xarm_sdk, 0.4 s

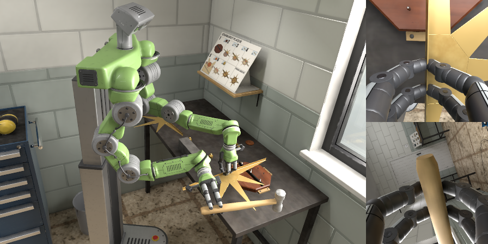R 443 -384 1059, 26 -96 -12, 25 18 -95, 17, tips 18 -9 146, 18 24 146, -18 32 146, -18 -2 143. L 524 16 919, 5 4 -100, 50 -87 -1, 0, tips 19 5 146, 18 -6 146, -18 -6 145, -18 5 145. Base. Camera 341 -1221 1864, -4 88 -48, 100 7 5
right.set_servo_cartesian([442.6, -383.6, 1058.6, -96.9, 16.9, -166.9])
right.set_gripper_position(117)
right.move_thumb(17.9, -9.5, 145.6)
right.move_index(18.4, 23.8, 145.9)
right.move_middle(-18.4, 31.7, 146.4)
right.move_ring(-18.4, -2.0, 143.4)
left.set_servo_cartesian([524.1, 16.1, 918.7, -179.3, -3.5, 29.9])
left.set_gripper_position(0)
left.move_thumb(18.6, 4.6, 145.9)
left.move_index(18.4, -5.9, 146.3)
left.move_middle(-18.4, -5.6, 145.4)
left.move_ring(-18.4, 5.0, 145.1)
base.move(0.0, 0.0, 0.0)

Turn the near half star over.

right.set_servo_cartesian([441.8, -383.0, 1060.6, -96.9, 19.3, -166.8])
right.set_gripper_position(12)
right.move_thumb(19.9, 23.1, 124.4)
right.move_index(15.4, -22.1, 118.8)
right.move_middle(-20.4, -23.3, 112.4)
right.move_ring(-21.4, 27.1, 123.3)
left.set_servo_cartesian([525.1, 17.4, 917.0, -178.5, -1.0, 8.8])
left.set_gripper_position(3)
left.move_thumb(18.6, -27.5, 122.0)
left.move_index(18.4, 39.8, 107.5)
left.move_middle(-18.4, 36.5, 109.8)
left.move_ring(-18.4, -36.1, 111.1)
base.move(0.2, 0.0, 0.0)
